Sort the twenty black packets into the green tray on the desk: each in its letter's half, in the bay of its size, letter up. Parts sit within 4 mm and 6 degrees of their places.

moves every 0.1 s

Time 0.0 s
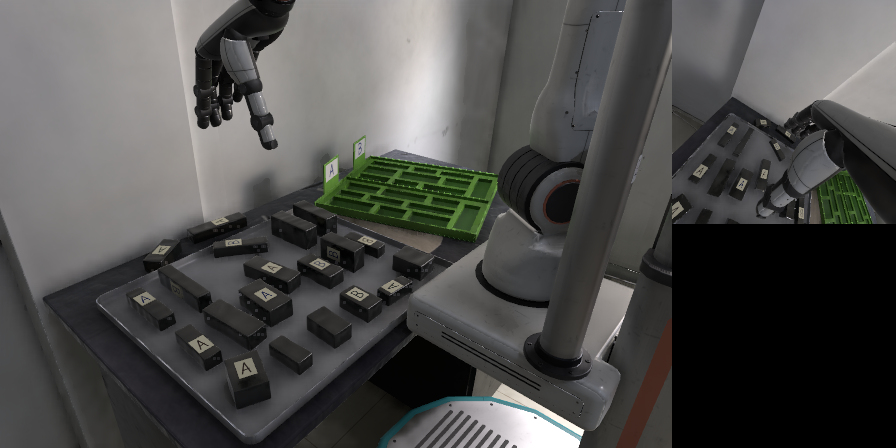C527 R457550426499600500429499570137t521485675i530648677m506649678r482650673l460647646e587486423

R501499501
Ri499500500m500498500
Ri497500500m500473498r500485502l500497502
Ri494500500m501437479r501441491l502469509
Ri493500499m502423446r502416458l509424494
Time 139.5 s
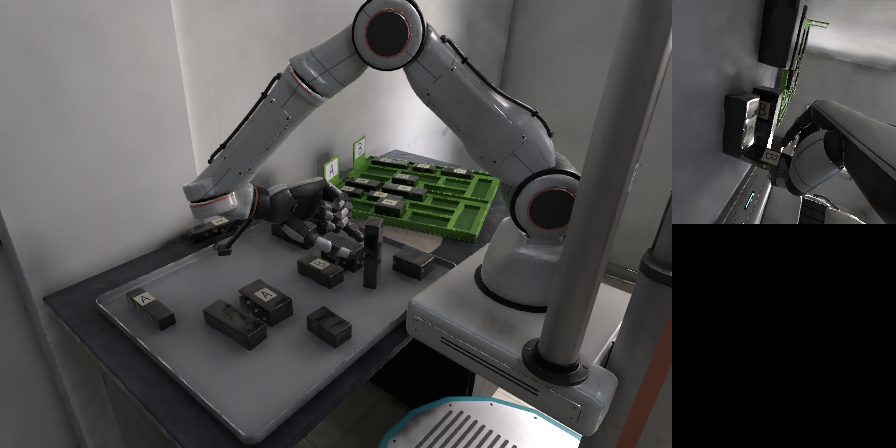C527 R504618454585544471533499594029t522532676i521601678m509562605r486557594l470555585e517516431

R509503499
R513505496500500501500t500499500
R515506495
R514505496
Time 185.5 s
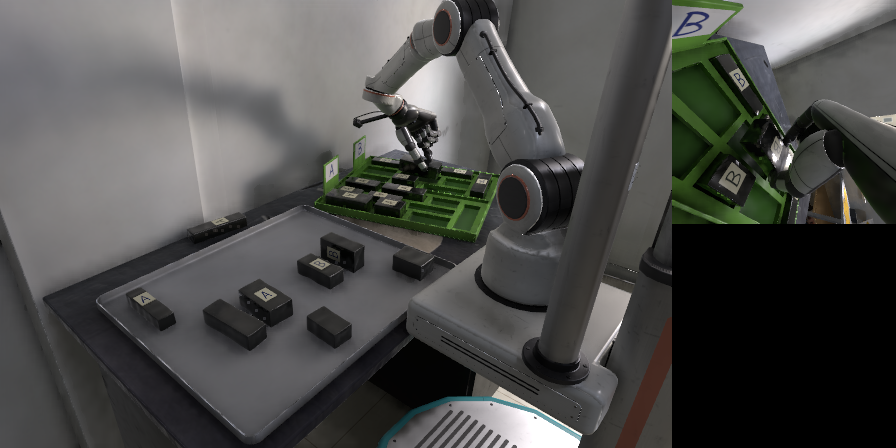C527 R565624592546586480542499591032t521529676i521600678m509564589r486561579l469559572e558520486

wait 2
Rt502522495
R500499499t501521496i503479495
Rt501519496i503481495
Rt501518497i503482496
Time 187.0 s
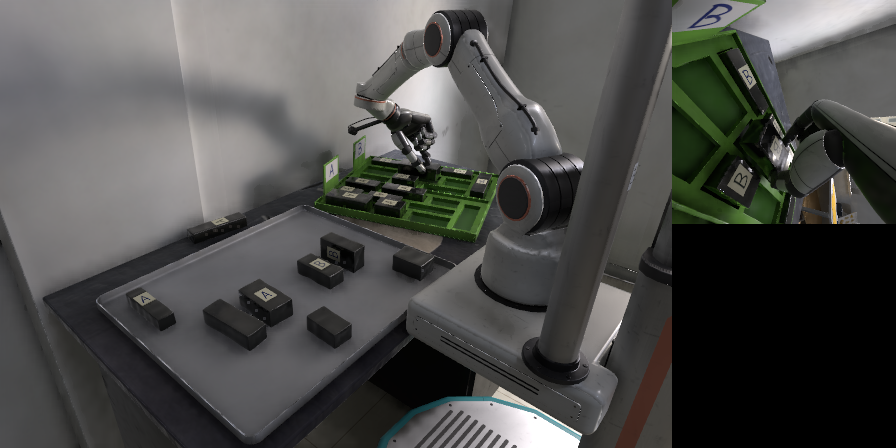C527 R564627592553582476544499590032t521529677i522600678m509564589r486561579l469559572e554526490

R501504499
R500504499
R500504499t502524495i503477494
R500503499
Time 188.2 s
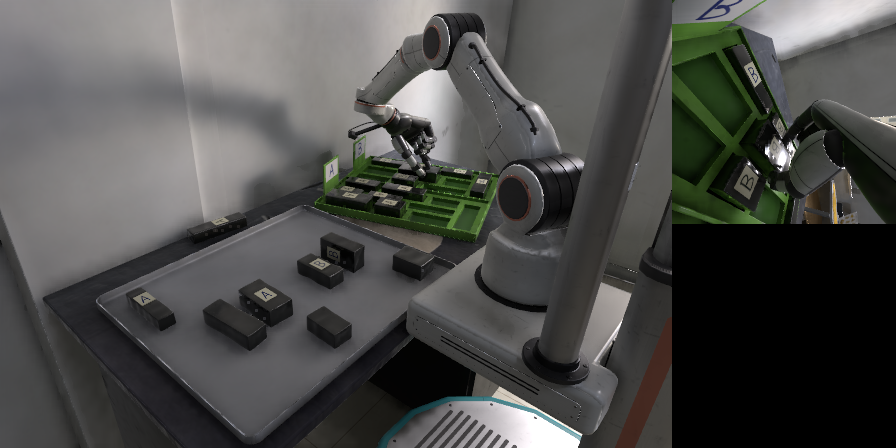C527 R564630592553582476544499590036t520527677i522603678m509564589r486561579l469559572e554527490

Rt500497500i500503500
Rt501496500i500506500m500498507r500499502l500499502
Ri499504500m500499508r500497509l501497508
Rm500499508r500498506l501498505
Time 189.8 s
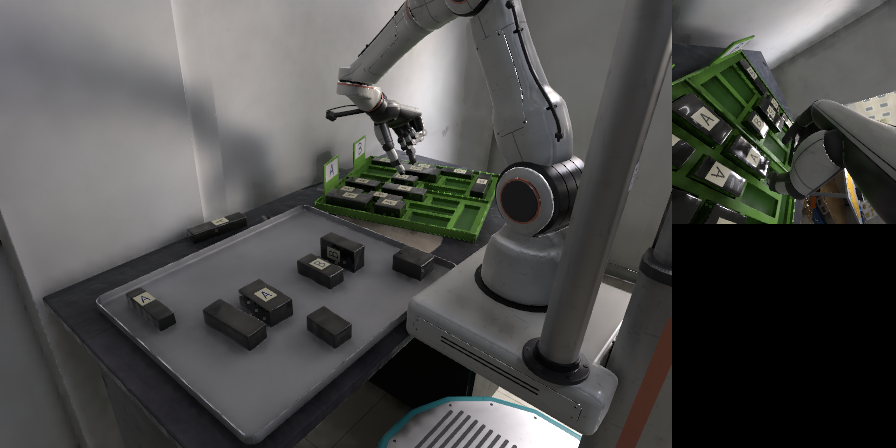C527 R543612555538591488547492588039t521525677i521608678m509562605r486557594l469556584e556501461

R469489442503503507500
R469491441503504507500
R468492439503504506500
R468494440503504506500
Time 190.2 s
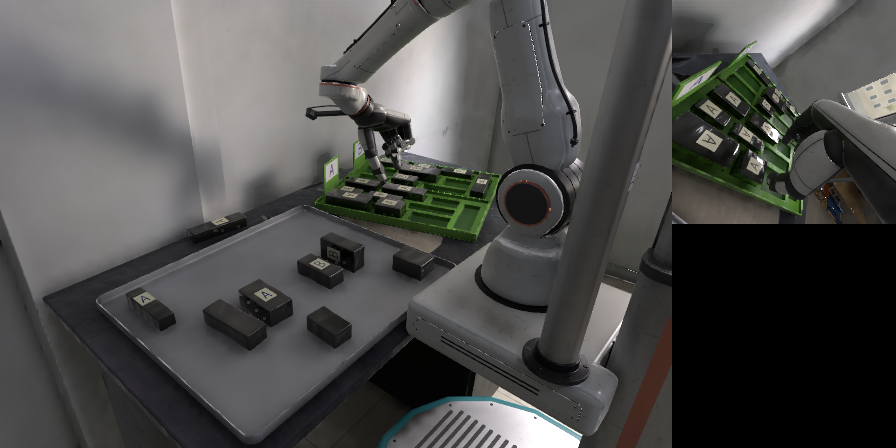C527 R529608530529595493552490585039t521525677i521608678m509562605r486557594l469556584e559494445

R468496441503504506500
R468498440502504506500
R468500441502504506500
R468501442502503506500
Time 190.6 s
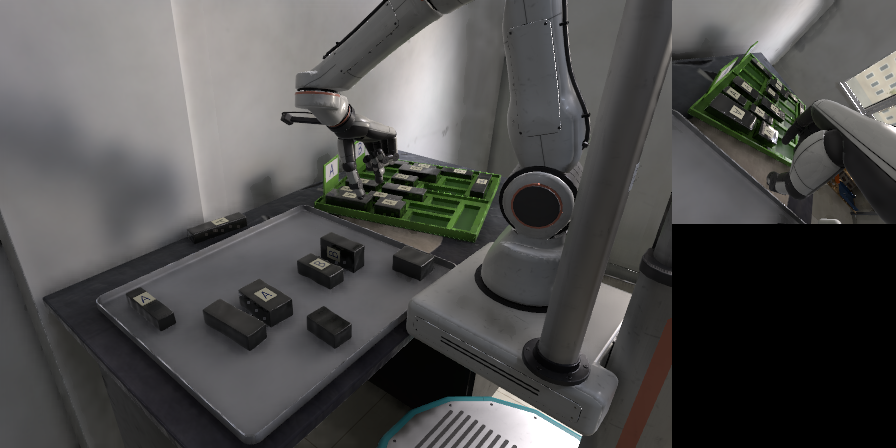C527 R514608504520598499557489581039t521525677i521608678m509562605r486557594l469556584e561491434

R468502441502503506500
R468504441502504505500
R468506442502504505500
R467508442503503505500
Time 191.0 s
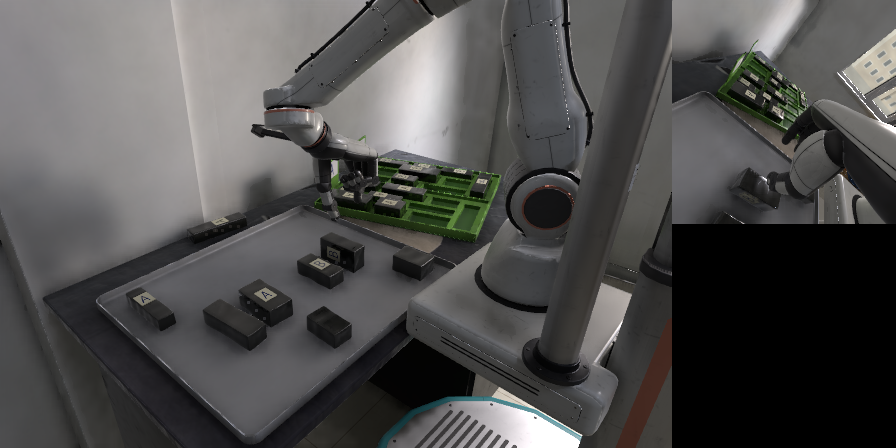C527 R499610479513599505561488578039t521525677i521608678m509562605r486557594l469556584e558491428

R468510442503503506500
R472513449502503505500
R478514459501503504500
R485514472
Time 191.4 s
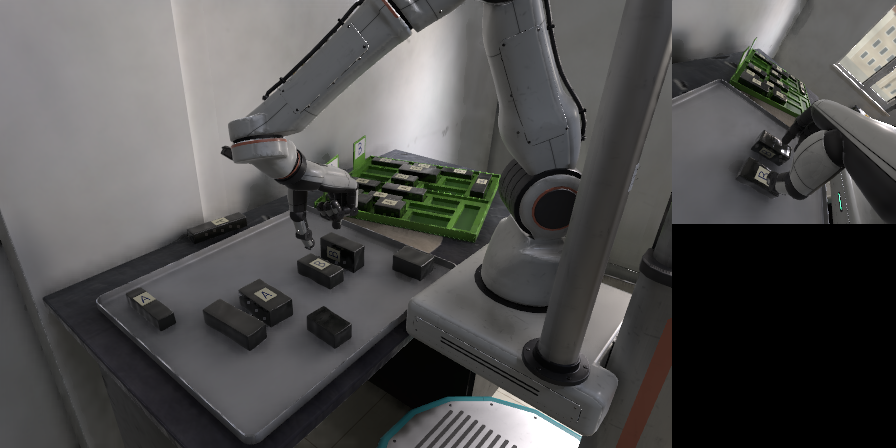C527 R488615459508599511565487575039t521525677i521608678m509562605r486557594l469556584e549494423

R492511486498501502500
R497507495
hold
hold
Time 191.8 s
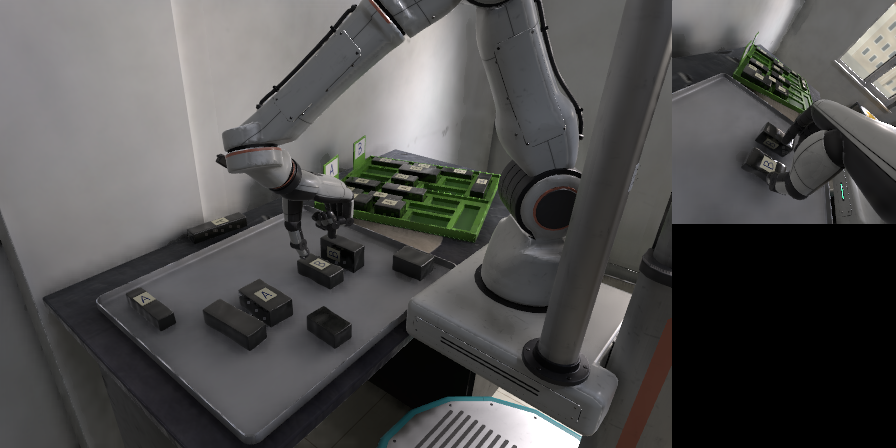C527 R486618457507599509566489574039t521525677i521608678m509562605r486557594l469556584e546495422

hold
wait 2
R501500502
hold
hold
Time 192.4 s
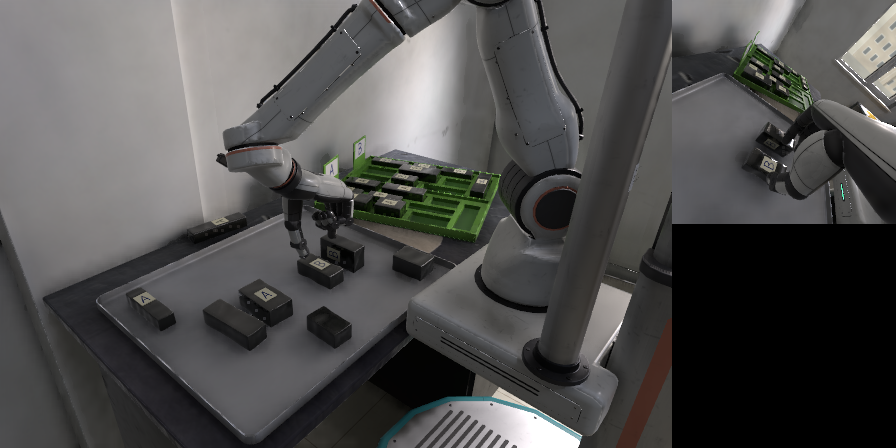C527 R486618457507599509566489575039t521525677i521608678m509562605r486557594l469556584e546495423

hold
R502501501t500504500i500495500
R503504501500499501500
R503510500t501516498i502483497m500500497r500501497l501500498
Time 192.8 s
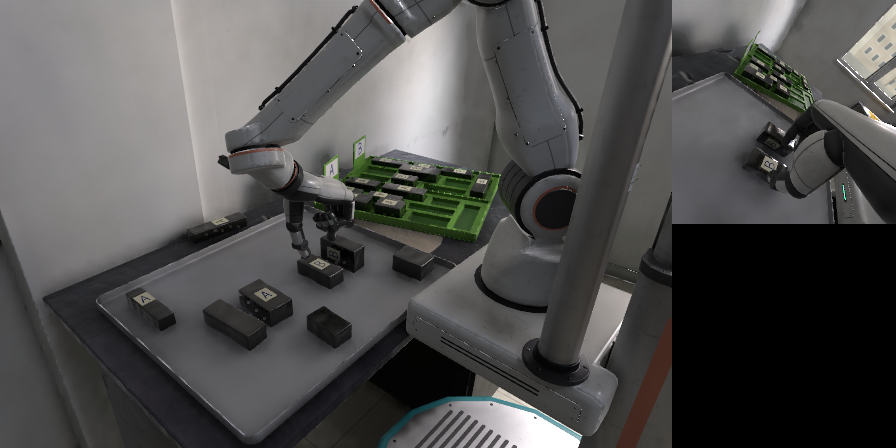C527 R487620457506599509565490575033t522528676i521603678m509562605r486557594l469556584e546495423

R502515500t500503500i500498500m499500501r500501500l501500500
R502520501r500500501
R501522501
R501521500
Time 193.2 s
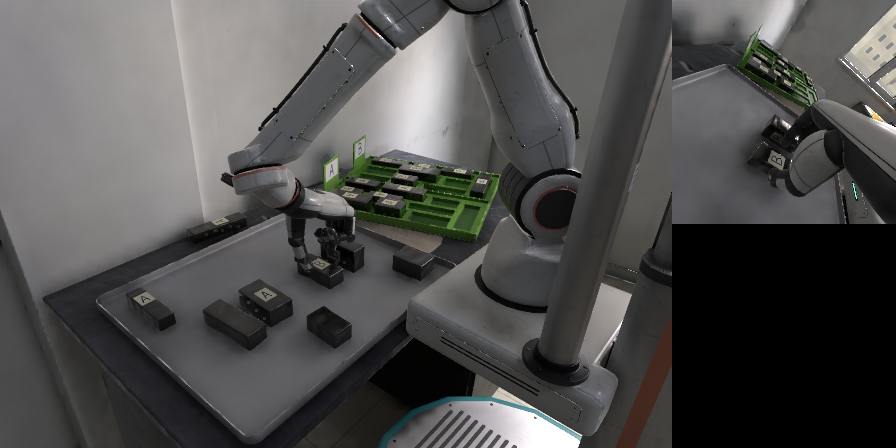C527 R487629457506599509565489575030t521531676i522602678m508562606r486557594l470555584e541498423

R501517500
R501509500
hold
hold
Rt500502500i500496500
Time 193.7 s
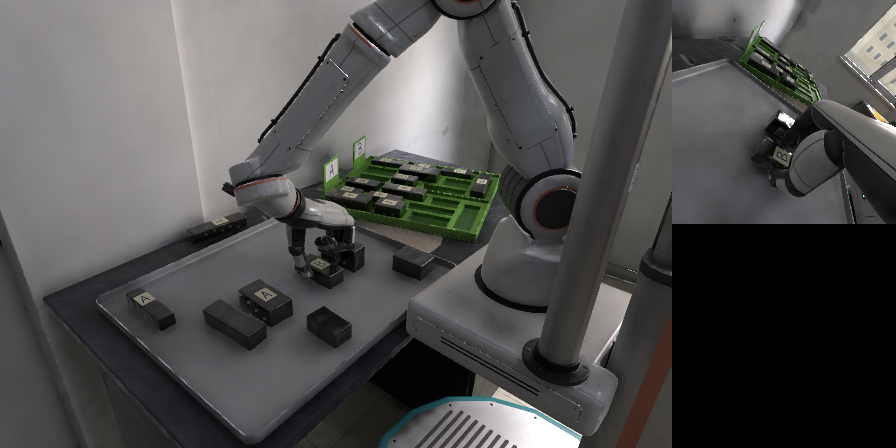C527 R487632457506599509565490575030t521531676i522602678m508562606r486557594l470555584e538499423

Rt500505500i500494500
Ri500494499
Rt500504500i500494499
Rt500505499i500492498m500500499r500500499
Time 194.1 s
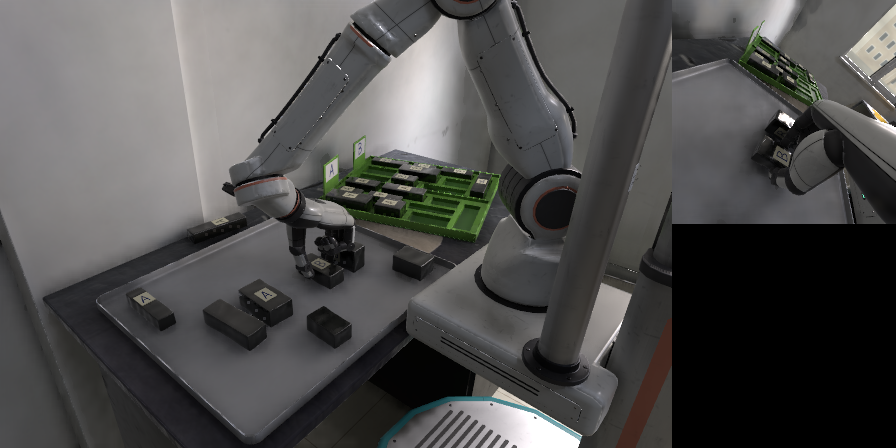C527 R487632457506599509565490575025t522534677i522597678m508562606r486557594l470555584e539499423

Rt501520495i502479495m500500496r500501496l500501497
Rt503534490i505466489m500499495r500500496l501500496
Rt504538488i506463487m500500495r500500496l501501496
Rt504538488m500500495r500500496l501501496
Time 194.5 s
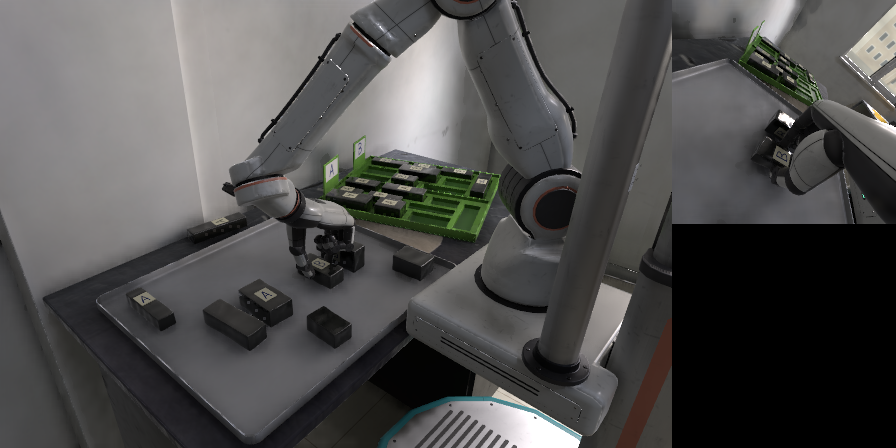C527 R487632457506599509565490575022t522535676i523595678m509562600r486557589l470556580e538499423

R501496500m500500496r500500496
R501491501m500500496r499501496l500501497
R501482501t504536488m500500496r499501496l500501497
R501475500t503535489i503466488m500500496r499501496l500501497
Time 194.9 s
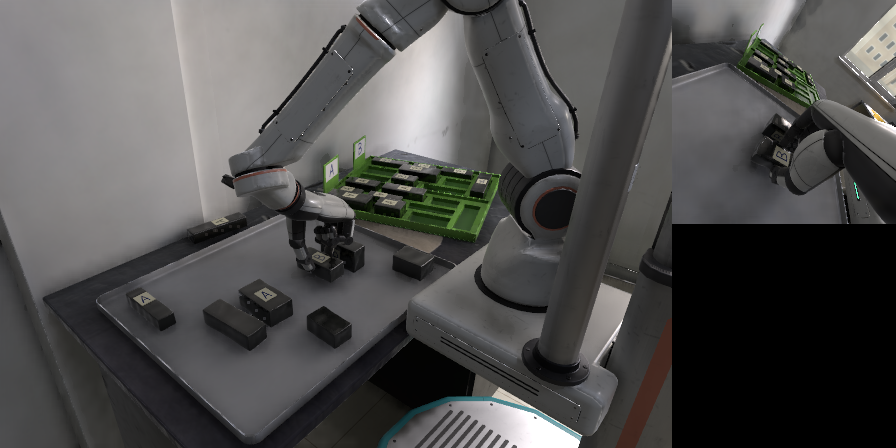C527 R487629458506599509565490575022t521536676i524595678m509562595r486558585l470558577e541498423

R501468500501499500500t504533490i503468489m501500496r500501496l500501497
R501467503501498500500t503532490m501501496r500501497l500501497
R504470512500497500500t503530491i504471491m500501497r500502498
R507477524500497499500t503529492i504472492m500502498r500502498
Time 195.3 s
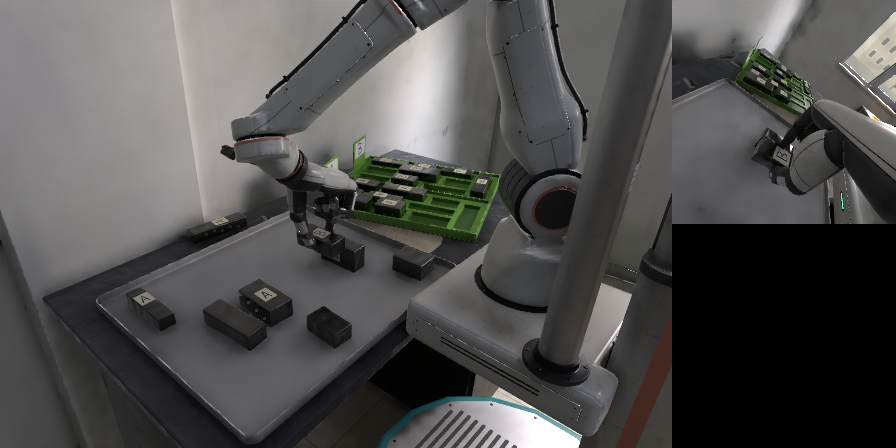C527 R488614461505599509562490577022t521536676i522595678m509563590r486559581l469559573e551494423

R512486539500497499500t503528492i504473492
R515493552500497500500t503527493i504474492r499502499
R517498559501497500500t503525493i503475492
R519499564501497500500t503524494i503476493
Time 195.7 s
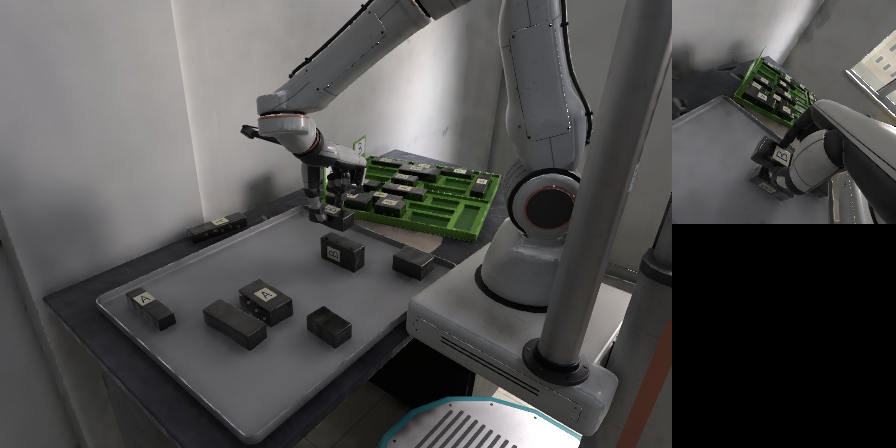C527 R494611483505600508559490580023t522535676i522595678m509564589r485561580l469559573e557492427

R520501565501497500500i503476493
R520501565502497500500t502526493i503475493
R519501564503497500500t502527493
R519500565502497500500
